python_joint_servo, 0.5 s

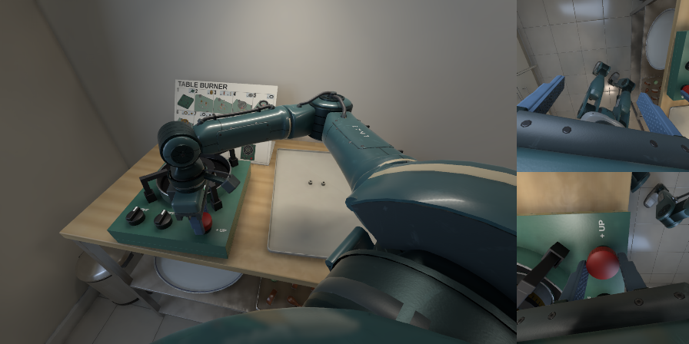R joints 87 42 -88 117 87 -91 -157, 391 -136 952, 1 1 -100, -79 62 0, 45. L joints 156 57 -117 115 -47 104 -105, 309 251 1210, 0 0 -100, 34 -94 0, 110. Torso joints 394. Base. Head -41 40. Camera 94 -56 1331, 58 -50 -64, -65 -76 0
right.servo_j([1.512, 0.735, -1.534, 2.045, 1.527, -1.580, -2.739])
right.gripper.move(0.045)
left.servo_j([2.721, 0.995, -2.034, 2.014, -0.822, 1.814, -1.828])
left.gripper.move(0.110)
torso.move(0.394)
base.move(0.000, 0.000, 0.000)
head.move(-0.713, 0.697)

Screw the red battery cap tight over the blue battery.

right.servo_j([1.483, 0.736, -1.552, 2.045, 1.491, -1.556, -2.739])
right.gripper.move(0.035)
left.servo_j([2.720, 0.994, -2.035, 2.013, -0.823, 1.814, -1.828])
